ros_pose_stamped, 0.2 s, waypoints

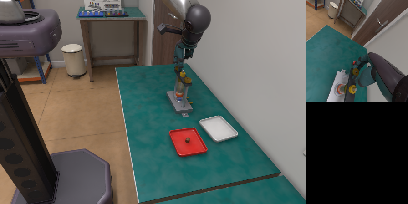R 587 -17 149, 0 0 -100, 21 98 0, 18, tips 11 29 124, 25 62 125, 6 63 126, -10 43 56, -22 42 50. Base. Camera 306 -677 485, 21 78 -59, 97 -23 5
pose: {position: {x: 0.5870, y: -0.0166, z: 0.1492}, orientation: {x: 0.108, y: 0.994, z: 0.001, w: 0.000}}
gripper: {position: 0.0184}
thumb: {thumb_x: 0.0114, thumb_y: 0.0294, thumb_z: 0.1238}
index: {index_x: 0.0246, index_y: 0.0623, index_z: 0.1253}
middle: {middle_x: 0.0059, middle_y: 0.0634, middle_z: 0.1257}
ring: {ring_x: -0.0100, ring_y: 0.0432, ring_z: 0.0555}
little: {little_x: -0.0219, little_y: 0.0420, little_z: 0.0505}
base: {forward: 0.0000, left: 0.0000, turn_left: 0.000}

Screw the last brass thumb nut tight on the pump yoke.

pose: {position: {x: 0.5860, y: -0.0178, z: 0.1494}, orientation: {x: 0.254, y: 0.967, z: 0.000, w: 0.000}}
gripper: {position: 0.0041}
thumb: {thumb_x: 0.0205, thumb_y: 0.0481, thumb_z: 0.1180}
index: {index_x: 0.0218, index_y: 0.0523, index_z: 0.1222}
middle: {middle_x: 0.0054, middle_y: 0.0517, middle_z: 0.1212}
ring: {ring_x: -0.0101, ring_y: 0.0435, ring_z: 0.0554}
little: {little_x: -0.0211, little_y: 0.0410, little_z: 0.0513}
base: {forward: -0.0002, left: 0.0005, turn_left: 0.000}
